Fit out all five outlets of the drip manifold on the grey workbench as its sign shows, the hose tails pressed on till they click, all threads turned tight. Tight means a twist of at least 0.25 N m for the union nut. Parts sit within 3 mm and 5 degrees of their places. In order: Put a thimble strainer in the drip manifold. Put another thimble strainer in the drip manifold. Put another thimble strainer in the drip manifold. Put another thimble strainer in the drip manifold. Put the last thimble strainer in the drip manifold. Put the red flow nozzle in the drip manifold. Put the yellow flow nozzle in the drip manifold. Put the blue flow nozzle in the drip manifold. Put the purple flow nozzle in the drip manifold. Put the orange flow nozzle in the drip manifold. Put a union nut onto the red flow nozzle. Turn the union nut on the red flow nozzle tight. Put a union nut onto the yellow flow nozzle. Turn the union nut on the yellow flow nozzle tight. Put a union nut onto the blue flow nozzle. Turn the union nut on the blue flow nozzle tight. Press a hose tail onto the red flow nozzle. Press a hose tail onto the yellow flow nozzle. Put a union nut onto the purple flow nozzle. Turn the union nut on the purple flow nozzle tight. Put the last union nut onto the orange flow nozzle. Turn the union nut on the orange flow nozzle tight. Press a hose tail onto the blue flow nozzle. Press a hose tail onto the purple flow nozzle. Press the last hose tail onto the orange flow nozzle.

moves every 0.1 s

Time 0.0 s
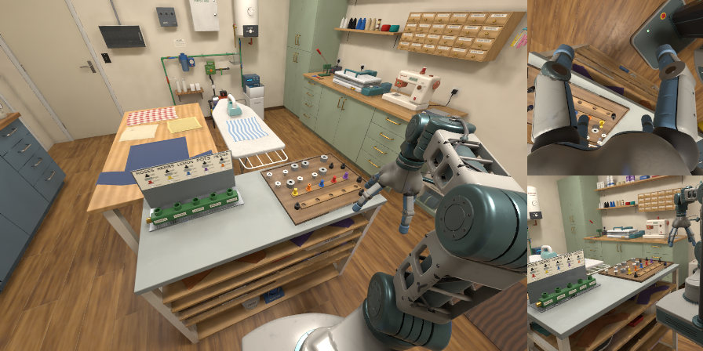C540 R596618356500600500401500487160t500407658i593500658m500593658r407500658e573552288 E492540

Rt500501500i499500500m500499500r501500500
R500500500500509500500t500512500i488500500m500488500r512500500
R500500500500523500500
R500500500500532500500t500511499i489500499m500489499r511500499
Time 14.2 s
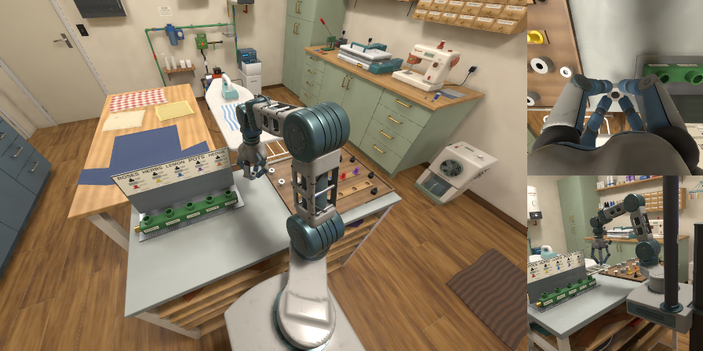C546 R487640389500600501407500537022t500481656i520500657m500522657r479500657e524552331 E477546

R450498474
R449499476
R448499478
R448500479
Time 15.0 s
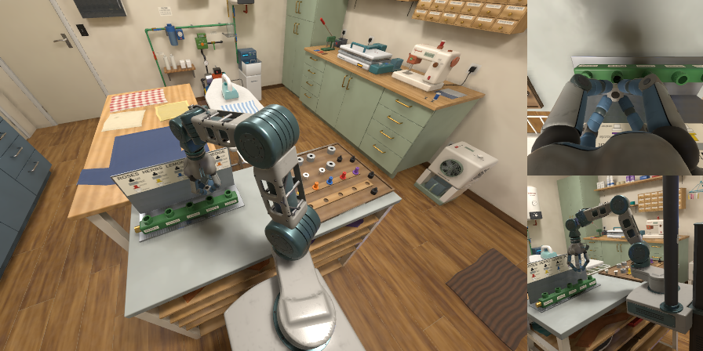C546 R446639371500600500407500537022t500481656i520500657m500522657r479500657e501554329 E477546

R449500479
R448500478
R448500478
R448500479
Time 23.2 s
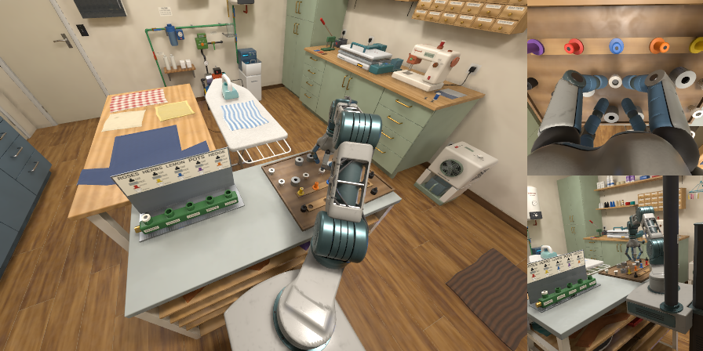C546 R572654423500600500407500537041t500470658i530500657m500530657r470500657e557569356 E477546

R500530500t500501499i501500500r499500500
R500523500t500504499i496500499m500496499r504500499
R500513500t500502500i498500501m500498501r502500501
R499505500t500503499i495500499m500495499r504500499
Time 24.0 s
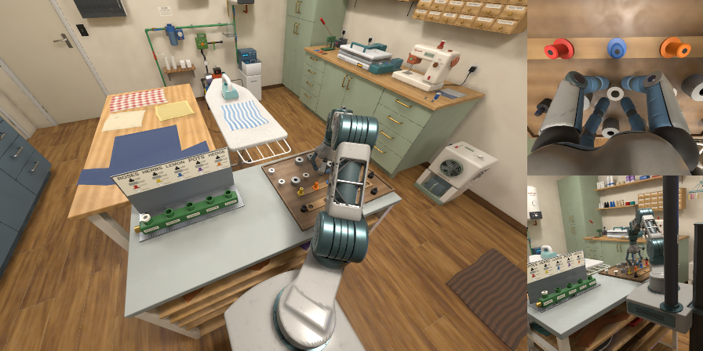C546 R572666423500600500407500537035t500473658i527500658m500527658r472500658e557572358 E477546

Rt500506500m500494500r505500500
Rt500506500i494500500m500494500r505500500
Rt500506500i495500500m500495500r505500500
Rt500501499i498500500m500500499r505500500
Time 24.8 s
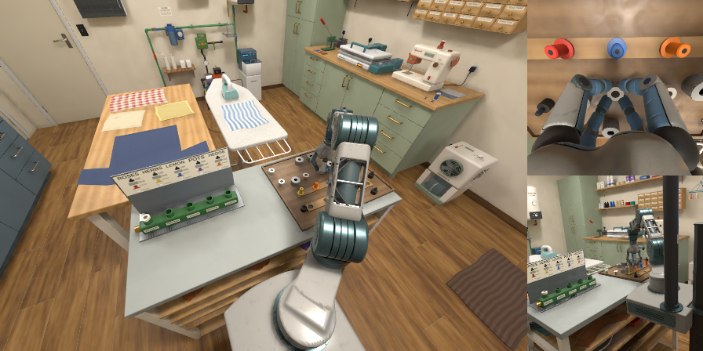C546 R572666423500600500407500537022t500480658i521500658m500521658r479500658e557572358 E477546

Rr515500492
hold
hold
R500489500r514500493
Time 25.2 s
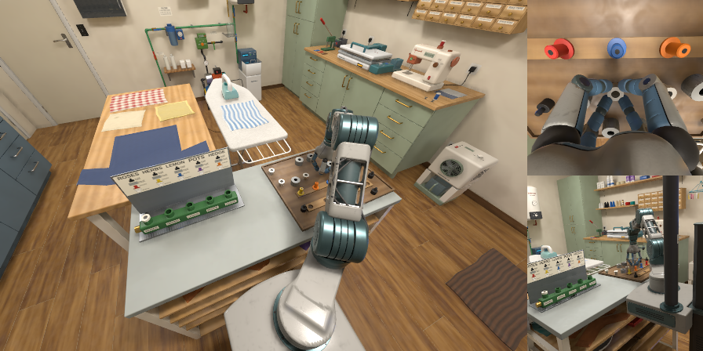C546 R572666423500600500407500537021t500481658i521500657m500521658r480500657e557572358 E477546

R498478500t500508496i489500495m500487494r509500496
R493466497e497489488
R485461493
R472467488t500509496i488500494m500486493r511500495
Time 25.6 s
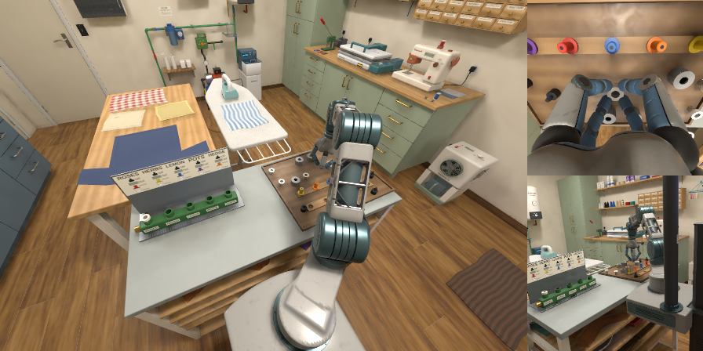C546 R569654422500600501407500537022t500480658i521500658m500521658r480500657e556567353 E477546

R458478483t500510496i486500494m500485493r512500494
R450487480t500511495i485500493m500483492r514500493
R449492478i484500492m500482491
R449494478
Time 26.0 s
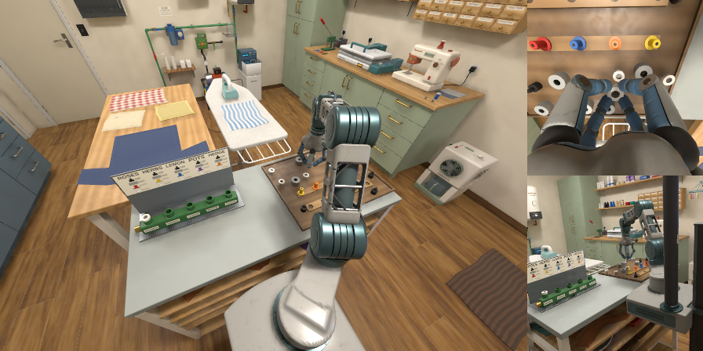C546 R553647415500600501407500537022t500480658i521500658m500521658r480500657e547559345 E477546

R449494479r514500493
R449494479
R449494479
R448494479
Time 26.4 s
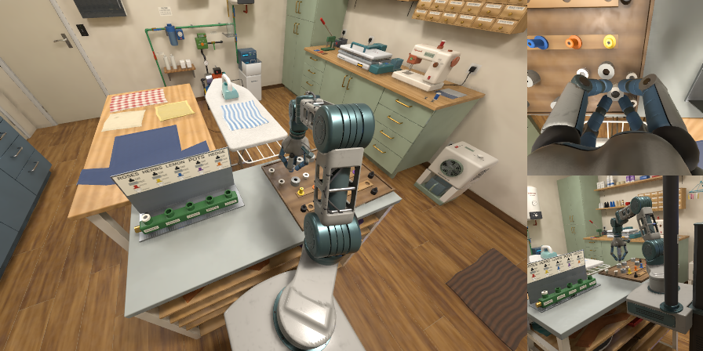C546 R531645406500600501407500537021t500480658i520500657m500521658r480500657e538555337 E477546

R449494479
R449494478
R449494478e486497490
R449494479
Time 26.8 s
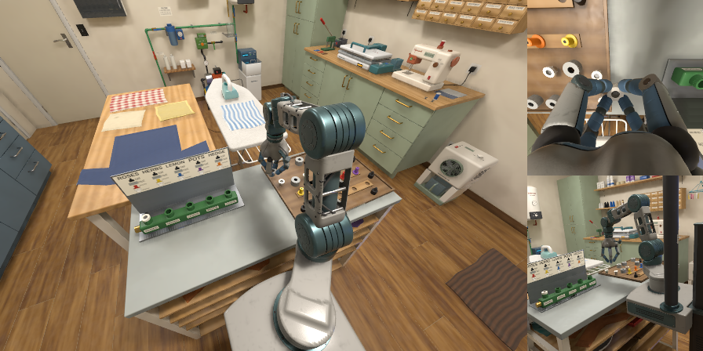C546 R507642396500600501407500537021t500480658i520500657m500521658r480500657e531553332 E477546

R449495479
R448496479
R448496478
R449497479
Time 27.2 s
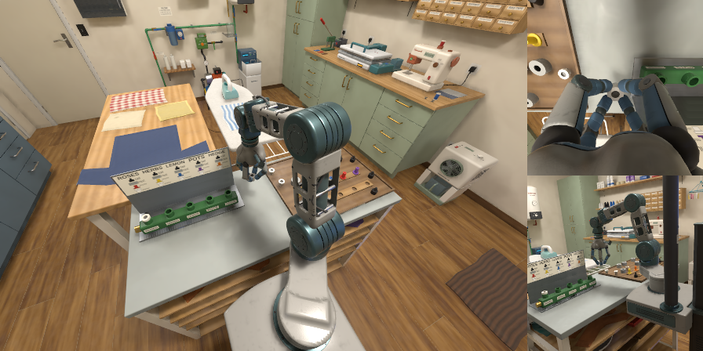C546 R485640387500600501407500537021t500480658i520500657m500521658r480500657e523552329 E477546

R449498479
R448499478
R449499478
R449500479
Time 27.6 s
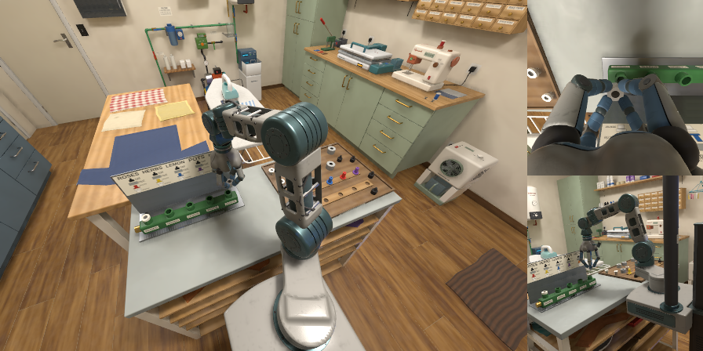C546 R466639379500600500407500537021t500480658i520500657m500521658r480500657e512553329 E477546

R449500479
R448500479
R448500478
R449500478
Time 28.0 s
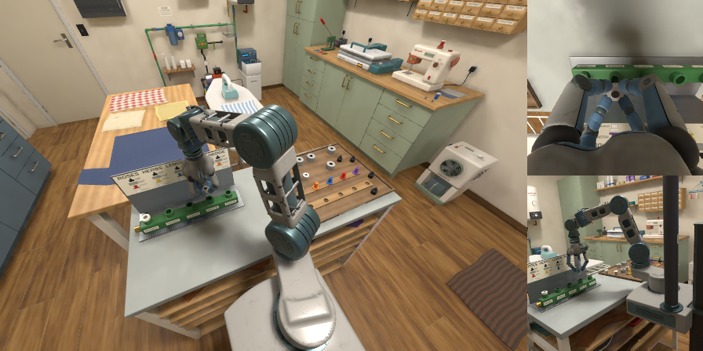C546 R442639369500600500407500537021t500480658i520500657m500521658r480500657e498554329 E477546

R449500479
R449500479
R450500479
R456500482
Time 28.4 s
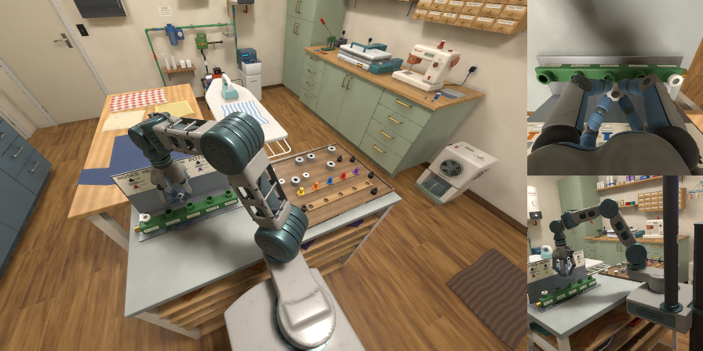C546 R421639361500600500407500537021t500480658i520500657m500521658r480500657e483558328 E477546

R466500486
R477500491
R486500494
R493500497
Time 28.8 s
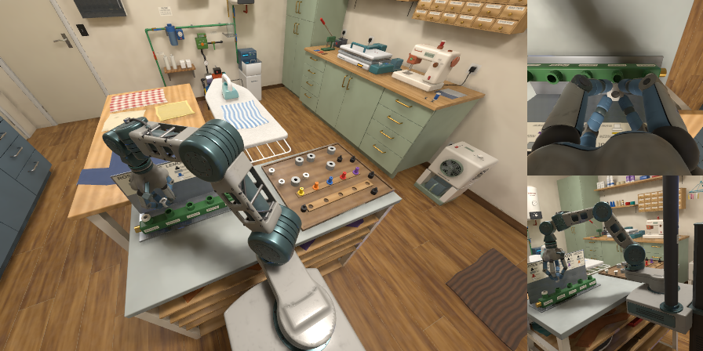C546 R410639356500600500407500537021t500480658i520500657m500521658r480500657e474561327 E477546

hold
hold
hold
hold
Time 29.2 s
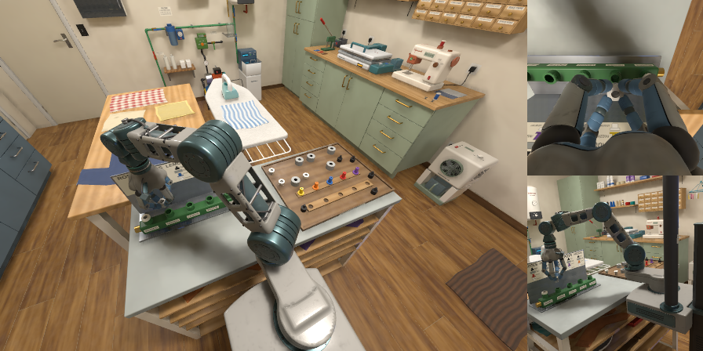C546 R409639356500600500407500537021t500480658i520500657m500521658r480500657e474561326 E477546

hold
hold
R500508500
R500517500
R500526500
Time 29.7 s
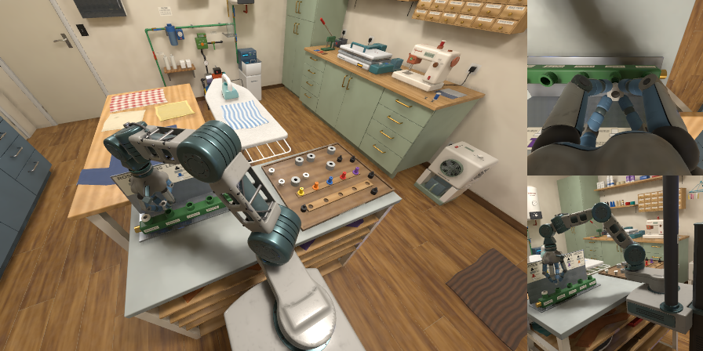C546 R409644356500600500407500537021t500480658i520500657m500521658r480500657e473561327 E477546

R501528501
R501523500
R501515500m501482491
R500509500m501482491
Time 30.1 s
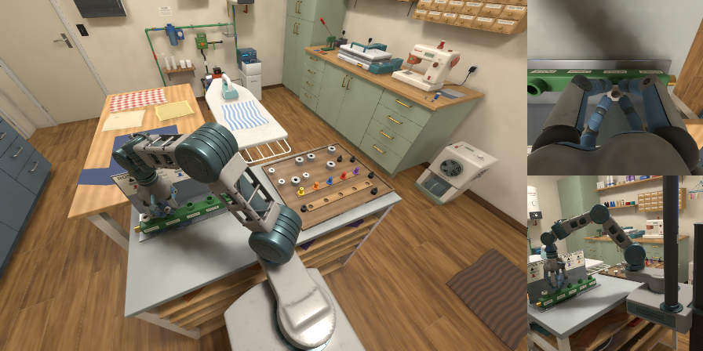C546 R409653356500600500407500537021t500480658i520500657m500521658r480500657e471563328 E477546

R500505501m501482491
Rm501482491
R501501500m501482491
Rm501482491
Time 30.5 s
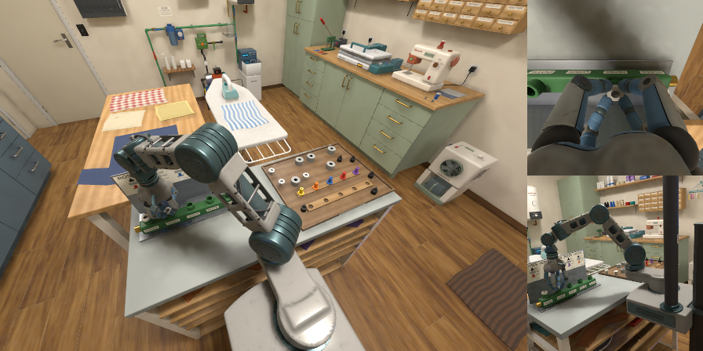C546 R409654356500600500407500537021t500480658i520500657m500521658r480500657e471563328 E477546

Rm501482491
Rm501482491
R500500500t500505498i492500496m501491496r507500497
Rt500500501i501500500m500501500r501500500
Rt500498500i502500500m500502500r498500500
Rt500496500i504500500m500504500r496500500
R501496500t500499499i500500499m500500499r499500499e504501502
R504486502t500498500i502500500m500502500r498500500
